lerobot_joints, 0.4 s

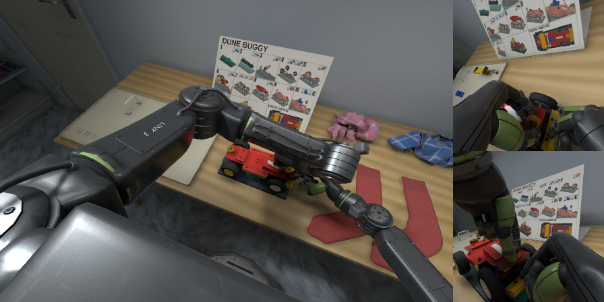R joints 16 40 -44 93 128 -24 -40, 440 -62 64, -5 85 -52, 89 28 37, 0, tips 21 44 80, 18 42 122, 6 43 75, -10 40 66, -22 39 60. L joints 75 -1 -98 88 49 -109 134, 441 -35 98, -1 0 -100, -70 -71 0, 16, tips 16 -30 124, 23 -62 125, 6 -59 124, -10 -40 64, -21 -39 57. Torso joints 446. Base. Head 22 55. Camera 88 26 625, 53 22 -82, 38 -93 0
{"right_j1.pos": 16.0, "right_j2.pos": 40.5, "right_j3.pos": -43.8, "right_j4.pos": 93.2, "right_j5.pos": 128.0, "right_j6.pos": -24.3, "right_j7.pos": -40.4, "right_grip.pos": 0, "right_thumb_x.pos": 20.8, "right_thumb_y.pos": 44.3, "right_thumb_z.pos": 80.4, "right_index_x.pos": 18.2, "right_index_y.pos": 42.2, "right_index_z.pos": 121.9, "right_middle_x.pos": 5.7, "right_middle_y.pos": 43.1, "right_middle_z.pos": 74.6, "right_ring_x.pos": -9.8, "right_ring_y.pos": 40.3, "right_ring_z.pos": 66.2, "right_little_x.pos": -22.4, "right_little_y.pos": 39.0, "right_little_z.pos": 59.6, "left_j1.pos": 74.8, "left_j2.pos": -1.4, "left_j3.pos": -97.8, "left_j4.pos": 87.8, "left_j5.pos": 49.4, "left_j6.pos": -109.1, "left_j7.pos": 133.8, "left_grip.pos": 16, "left_thumb_x.pos": 16.0, "left_thumb_y.pos": -29.8, "left_thumb_z.pos": 124.1, "left_index_x.pos": 23.1, "left_index_y.pos": -62.2, "left_index_z.pos": 124.9, "left_middle_x.pos": 5.5, "left_middle_y.pos": -58.7, "left_middle_z.pos": 124.2, "left_ring_x.pos": -10.1, "left_ring_y.pos": -39.9, "left_ring_z.pos": 63.6, "left_little_x.pos": -21.2, "left_little_y.pos": -38.9, "left_little_z.pos": 57.3, "t1.pos": 446.2, "forward.pos": 0.0, "left.pos": 0.0, "turn_left.pos": 0.0, "pan.pos": 22.3, "tilt.pos": 54.7}

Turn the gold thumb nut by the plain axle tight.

{"right_j1.pos": 15.8, "right_j2.pos": 40.5, "right_j3.pos": -43.7, "right_j4.pos": 92.5, "right_j5.pos": 127.9, "right_j6.pos": -24.5, "right_j7.pos": -40.8, "right_grip.pos": 0, "right_thumb_x.pos": 20.9, "right_thumb_y.pos": 43.7, "right_thumb_z.pos": 79.7, "right_index_x.pos": 18.7, "right_index_y.pos": 38.4, "right_index_z.pos": 120.0, "right_middle_x.pos": 5.9, "right_middle_y.pos": 43.6, "right_middle_z.pos": 74.9, "right_ring_x.pos": -9.8, "right_ring_y.pos": 40.3, "right_ring_z.pos": 66.1, "right_little_x.pos": -22.4, "right_little_y.pos": 39.0, "right_little_z.pos": 59.5, "left_j1.pos": 82.0, "left_j2.pos": 12.6, "left_j3.pos": -106.4, "left_j4.pos": 105.2, "left_j5.pos": 40.0, "left_j6.pos": -78.1, "left_j7.pos": 99.4, "left_grip.pos": 0, "left_thumb_x.pos": 16.1, "left_thumb_y.pos": -53.2, "left_thumb_z.pos": 116.0, "left_index_x.pos": 22.1, "left_index_y.pos": -50.2, "left_index_z.pos": 120.9, "left_middle_x.pos": 6.0, "left_middle_y.pos": -50.6, "left_middle_z.pos": 121.3, "left_ring_x.pos": -10.0, "left_ring_y.pos": -40.0, "left_ring_z.pos": 59.1, "left_little_x.pos": -20.2, "left_little_y.pos": -39.9, "left_little_z.pos": 54.3, "t1.pos": 445.4, "forward.pos": 0.0, "left.pos": -0.1, "turn_left.pos": 0.0, "pan.pos": 22.2, "tilt.pos": 54.7}
